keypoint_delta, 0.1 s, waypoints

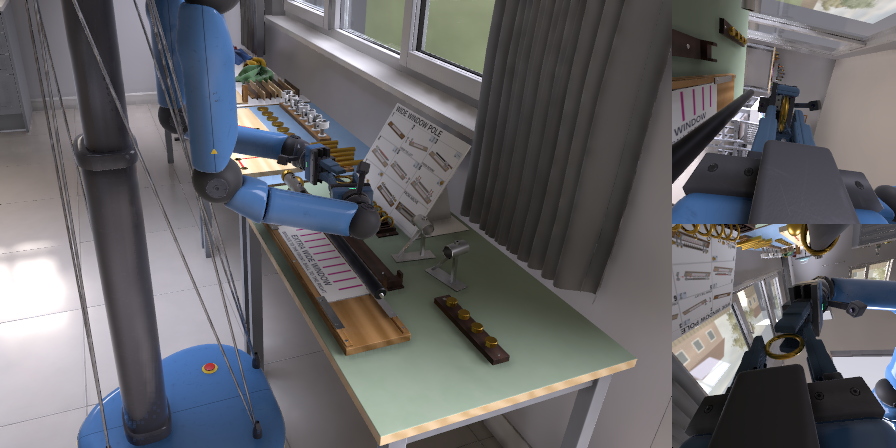R 41 567 1317, -18 0 98, -98 0 -18, 50. L 30 567 1336, 57 0 -82, 0 -100 0, 22. Base. Camera 781, 2 46 89, 100 -4 0

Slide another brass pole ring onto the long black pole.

R517499459494503499507503502 L492497534500521498498520505 B500500500
